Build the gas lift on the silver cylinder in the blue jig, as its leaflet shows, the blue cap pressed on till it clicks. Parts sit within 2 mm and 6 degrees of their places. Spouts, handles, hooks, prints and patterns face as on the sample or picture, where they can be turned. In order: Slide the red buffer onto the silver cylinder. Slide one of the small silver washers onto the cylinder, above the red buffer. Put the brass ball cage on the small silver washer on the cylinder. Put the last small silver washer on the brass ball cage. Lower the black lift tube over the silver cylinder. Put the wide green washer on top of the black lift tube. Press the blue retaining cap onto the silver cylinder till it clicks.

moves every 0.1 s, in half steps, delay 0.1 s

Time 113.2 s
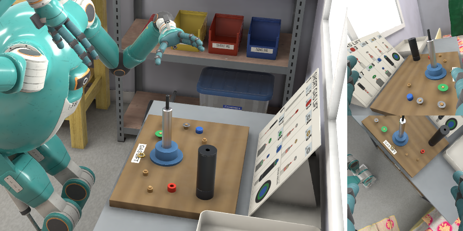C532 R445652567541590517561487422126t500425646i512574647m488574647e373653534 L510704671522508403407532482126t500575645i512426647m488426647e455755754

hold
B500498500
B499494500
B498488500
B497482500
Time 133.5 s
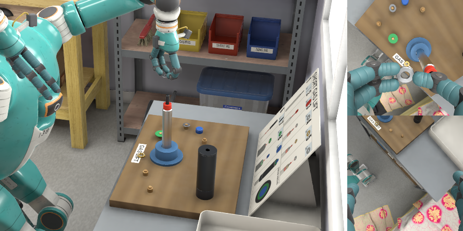C532 R429652526541590517561487422126t500425646i512574647m488574647e357653494 L500696614500600500555500416015t500518629i512486630m488485630e486654685

L499496432e500492436
L500500456e498494458
L501500480
L500500494
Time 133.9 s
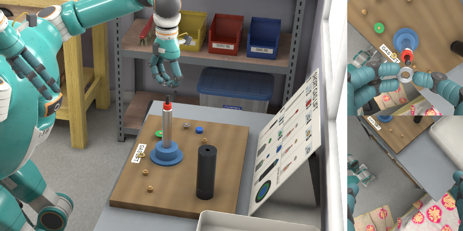C532 R429652526541590517561487422126t500425646i512574647m488574647e357653494 L500695603500600500556500417015t500518629i512486630m488485630e486653675

hold
L500500500
L500502500
L503514500
L504528502
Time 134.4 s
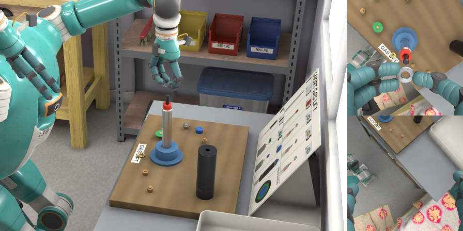C532 R429652526541590517561487422126t500425646i512574647m488574647e357653494 L501697603501600500556499417015t500518629i512486630m488485630e486654675

L504530502
L504526502
L503520500
L500520500
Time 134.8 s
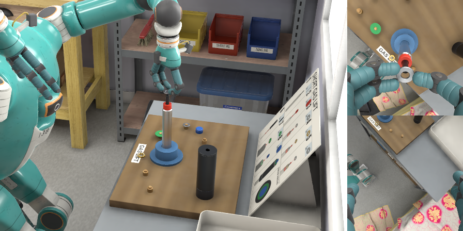C532 R429652526541590517561487422126t500425646i512574647m488574647e357653494 L501702603501600500556499417015t500518629i512486630m488485630e487657676

L500524500
L500526500
L500528500
L500530500
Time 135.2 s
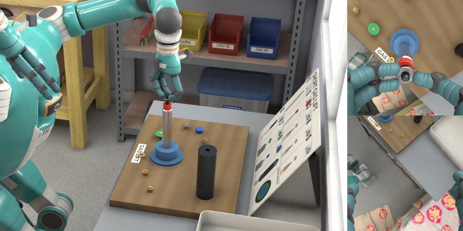C532 R429652526541590517561487422126t500425646i512574647m488574647e357653494 L501708603501600500556499417015t500518629i512486630m488485630e488659676

L500520500
hold
hold
L500498500m500501500
Lt500499500i500501500
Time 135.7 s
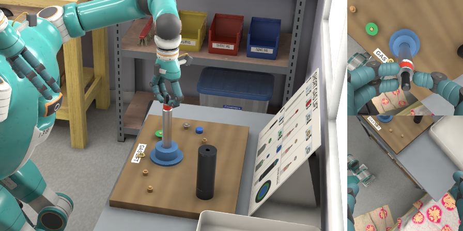C532 R429652526541590517561487422126t500425646i512574647m488574647e357653494 L501711603501600500556499417015t500518629i512486630m488485630e489661676

L500496500t500501500i500499500m500499500
Lt500503500i500498500m500498500
L500496500t500504500i500496500m500496500
L500492500t500508500i500490500m500491500
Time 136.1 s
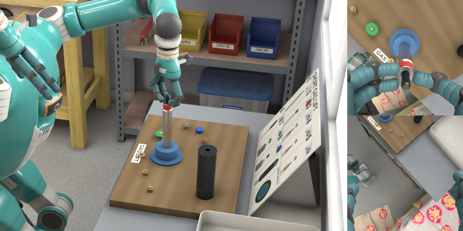C532 R429652526541590517561487422126t500425646i512574647m488574647e357653494 L501710603501600500556499417018t500520629i512485631m488484630e488660676

L500478500t500506500m500492500
L497462500m500494500
L486454500
L470458501
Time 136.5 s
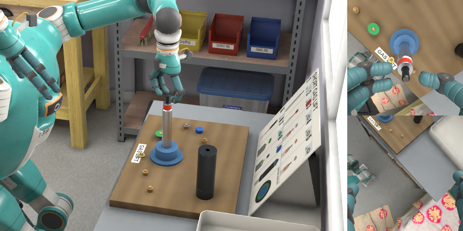C532 R429652526541590517561487422126t500425646i512574647m488574647e357653494 L501704603501600500556499417033t500526629i512476631m488476631e487657676

L448490503
L429530504
L435564501
L452582502
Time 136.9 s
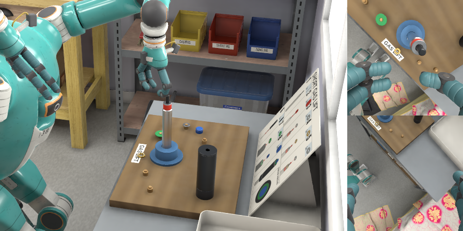C532 R429652526541590517561487422126t500425646i512574647m488574647e357653494 L488705604501600500556499417034t500526629i512475631m488475631e488658678

L467590501e510532502
L480592499500500500500e510536496
L489592500
L496594501500500500500
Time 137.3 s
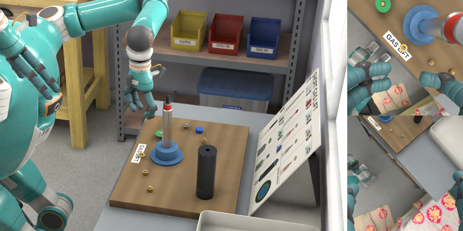C532 R429652526541590517561487422126t500425646i512574647m488574647e357653494 L482725603501600500556499417034t500526629i512475631m488475631e490666678

L499590501
L500584500
L501566499
L503546500
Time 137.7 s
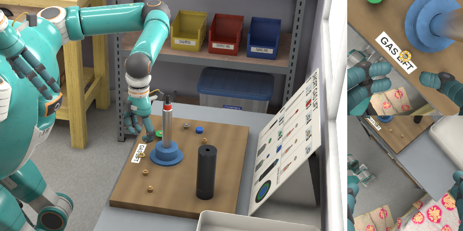C532 R429652526541590517561487422126t500425646i512574647m488574647e357653494 L482744604501600500556500417034t500526629i512475631m488475631e492677677

L501522501
L500506500
hold
hold
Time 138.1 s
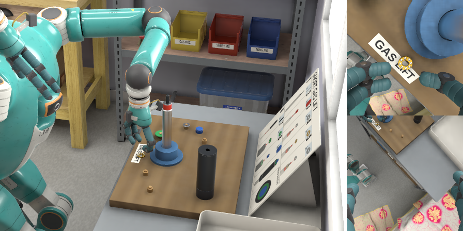C532 R429652526541590517561487422126t500425646i512574647m488574647e357653494 L482748604501600500556499417034t500526629i512475631m488475631e492678677

L501512501t500498500
L501524501t500496499i500502499m500502499
L501526501499500499500t500498500i500502500m500502500
L503524500t500497499i500502499m500502499
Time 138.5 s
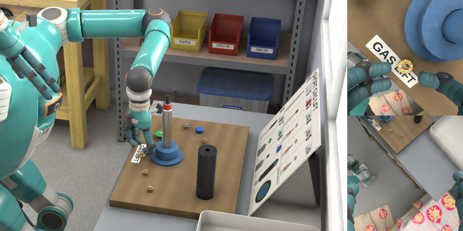C532 R429652526541590517561487422126t500425646i512574647m488574647e357653494 L482752604502600500556499417030t500524629i512476630m488476630e492680677

L500524500t500495498i500504499m500504499
L500520500501500499500t500493497i500505498m500505498
L500512500t500503501i500499501m500499501
L500504500t500504502i500498501m500498501
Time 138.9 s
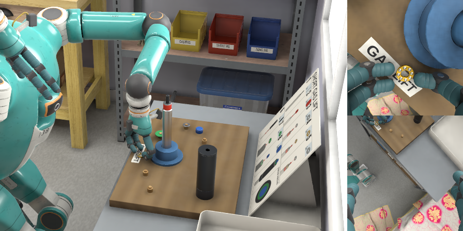C532 R429652526541590517561487422126t500425646i512574647m488574647e357653494 L482756604503600500556499417022t500519627i512480629m488480629e492683676

hold
hold
Lt500492501i500508501m500508501
Lt500498500i500500501m500500501
Lt500497499i500502499m500502499
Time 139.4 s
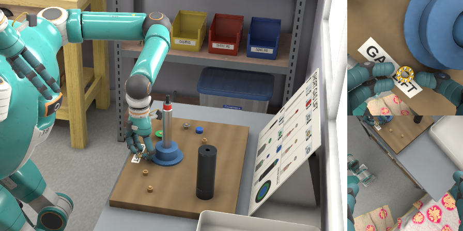C532 R429652526541590517561487422126t500425646i512574647m488574647e357653494 L482757604503600500556499417020t500519630i512481631m488481631e492683676

Lt500497500i500505500m500505500
Lt500497500i500505500m500505500
Lt500497500i500505500m500505500
Lt500499500i500502500m500505500
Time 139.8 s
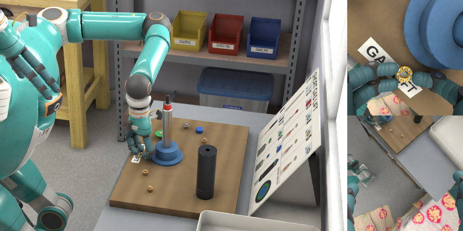C532 R429652526541590517561487422126t500425646i512574647m488574647e357653494 L482756604503600500556499417016t500517630i512484631m488484631e492683676

Lt500500499i500501499m500501499
Lt500498498i500502498m500502498
hold
Lt500497499i500503499m500502499
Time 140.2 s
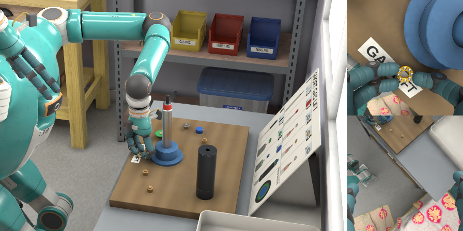C532 R429652526541590517561487422126t500425646i512574647m488574647e357653494 L482756604503600500556499417015t500517629i512485630m488485630e492683676

hold
Lm500503499
hold
hold
L500498500
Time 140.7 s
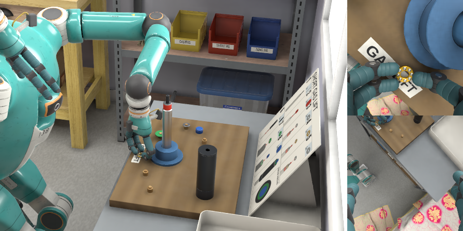C532 R429652526541590517561487422126t500425646i512574647m488574647e357653494 L482756604503600500556499417015t500517629i512485631m488485631e492683676

L500494500
L500488500
L500476500e500480503
L500464500e499472501
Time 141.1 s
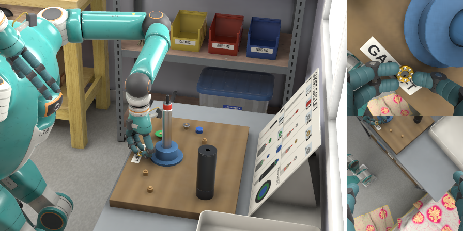C532 R429652526541590517561487422126t500425646i512574647m488574647e357653494 L482753604503600500556498418015t500518630i512485631m488485631e492681676

L499444501e497466503
L497422500e496454507
L499406501
L500398500
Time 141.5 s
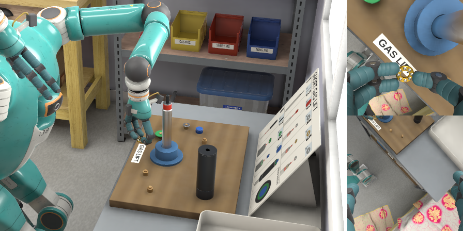C532 R429652526541590517561487422126t500425646i512574647m488574647e357653494 L482737604503600500556498417015t500518630i512485631m488485631e491671678

L504398499
L510398499500500503500
L517400498
L526406498500500503500
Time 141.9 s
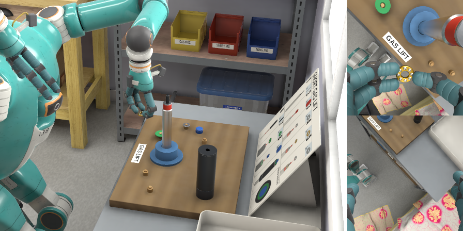C532 R429652526541590517561487422126t500425646i512574647m488574647e357653494 L484715604502600500556499417015t500518630i512485631m488485631e488661678

L538416497
L554432496501500501500
L557454496
L550478497
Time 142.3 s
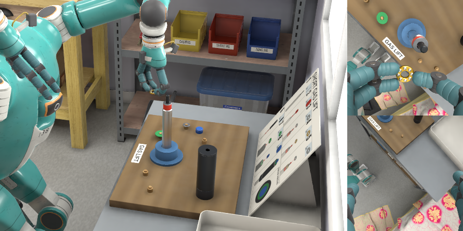C532 R429652526541590517561487422126t500425646i512574647m488574647e357653494 L494699603500600500556500417015t500518630i512485631m488485631e487655676

L533492497500500500500
L514498498
hold
hold
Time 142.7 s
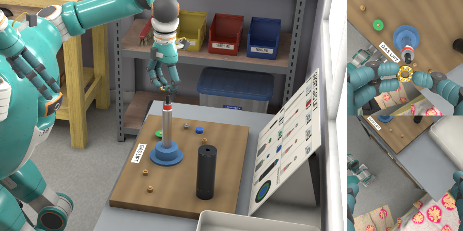C532 R429652526541590517561487422126t500425646i512574647m488574647e357653494 L499698603500600500556500417015t500518630i512485631m488485631e487655675

L508510500497500491500
L516518502496500487500
L511520503497500491500
L504520502e501504507
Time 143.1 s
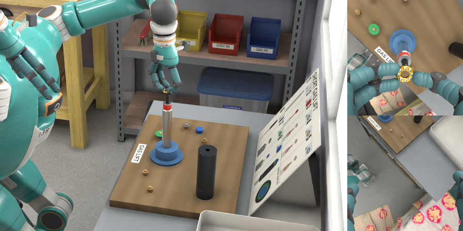C532 R429652526541590517561487422126t500425646i512574647m488574647e357653494 L501701603506600498556495417015t500518630i512485631m488485631e487656677

L503522500499500499500e501504507
L501524499
L500528500
L500530500
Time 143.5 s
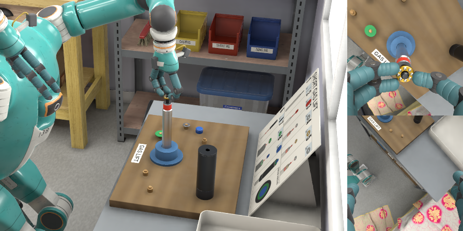C532 R429652526541590517561487422126t500425646i512574647m488574647e357653494 L501707603506600498556494417015t500518630i512485631m488485631e488658678

L500518500
hold
hold
Lt500498499i500501500m500501500
L500498500t500500499i500501500m500501500
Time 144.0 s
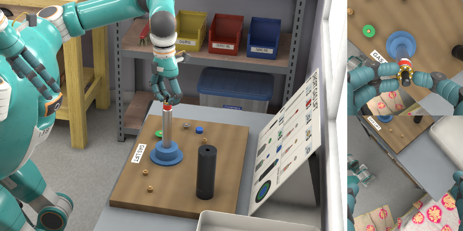C532 R429652526541590517561487422126t500425646i512574647m488574647e357653494 L501709603506600498556494417015t500518630i512485631m488485631e488659678

Lt500502500i500498500m500498500
L500498500t500503500i500497500m500497500
L500496500t500505500i500494500m500494500
L500492500t500507500i500491500m500491500
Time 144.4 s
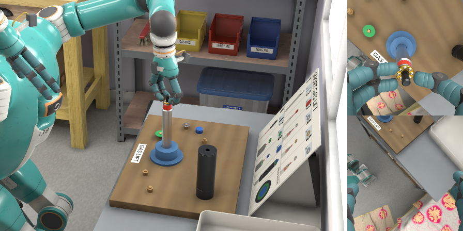C532 R429652526541590517561487422126t500425646i512574647m488574647e357653494 L501709603506600498556494417021t500520629i512482631m488482631e488659678

L500478500
L501466504
L508476520500502500500
L516498540501504501500
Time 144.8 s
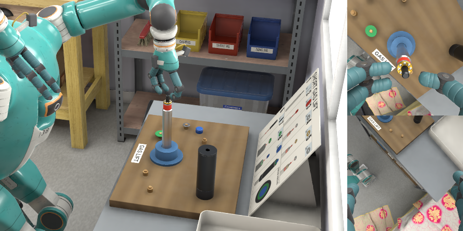C532 R429652526541590517561487422126t500425646i512574647m488574647e357653494 L502703605507600497556494417034t500526629i512475631m488475631e487657679

L524530557501514501500
L528556567501524501500
L528568570503528503500
L529568569503530503500
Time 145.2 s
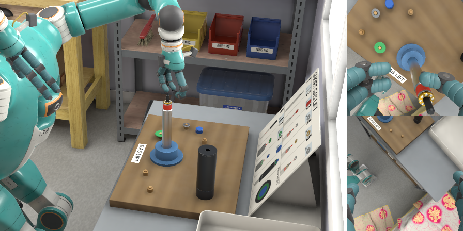C532 R429652526541590517561487422126t500425646i512574647m488574647e357653494 L507714619504600498542496410034t500526629i512475631m488475631e488664692

L529570569503532503500
L528572567503532503500
L527572563504530502500e490530548
L525572559503528503500e490528539
